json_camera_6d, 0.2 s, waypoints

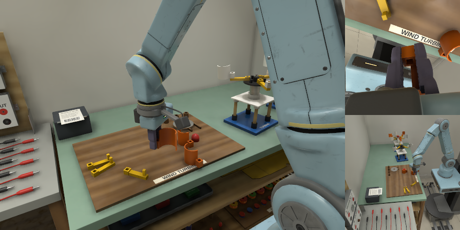R -47 73 579, 3 91 42, 42 -39 82, 15. Base. Camera 417, -3 -91 -42
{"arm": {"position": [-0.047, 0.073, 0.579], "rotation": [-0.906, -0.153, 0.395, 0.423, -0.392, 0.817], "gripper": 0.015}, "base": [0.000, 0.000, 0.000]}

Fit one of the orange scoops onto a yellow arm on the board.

{"arm": {"position": [-0.078, 0.106, 0.576], "rotation": [-0.913, -0.152, 0.379, 0.408, -0.388, 0.826], "gripper": 0.008}, "base": [0.000, 0.000, 0.000]}
